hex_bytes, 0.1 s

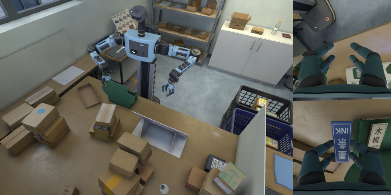R -338 1068 1187, 0 100 0, 88 0 -47, 34, tips 19 -25 130, 19 25 131, -19 25 131, -19 -25 131. L 213 1027 1065, -16 98 7, 60 16 -78, 39, tips 18 27 131, 19 -28 131, -19 -28 131, -19 28 131. Base. Camera 1186, 2 72 70, 100 -3 0

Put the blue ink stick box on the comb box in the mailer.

7D491D80680380C7DCD3B800800800800800800800800800800800800800800800800800800A5F800800800800800800800800800800800800800800800
